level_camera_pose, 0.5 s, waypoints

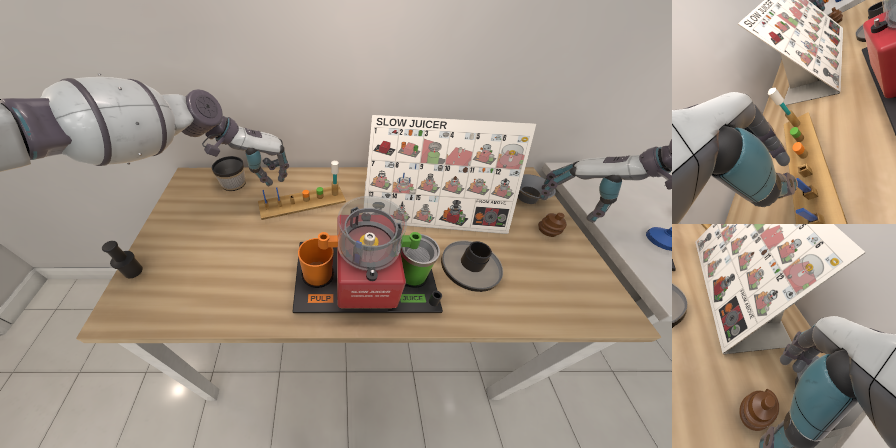R 626 536 557, -2 100 0, -64 -1 77, 95, tips 21 0 153, 34 115 155, 9 116 155. L -176 523 648, 9 100 3, -90 9 -43, 4, tips 21 -41 153, 24 -75 155, 9 -54 93. Base. Head 0 48. Camera 642, 0 74 67, 100 0 0
R657634389498600500436499577095t500500500i500500500m500500500 L456631412509600503410509457004t500500500i500500500m500500500 B500500500 E500500

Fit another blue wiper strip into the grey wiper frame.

L456641413509600503410510457005t500501500i499499500
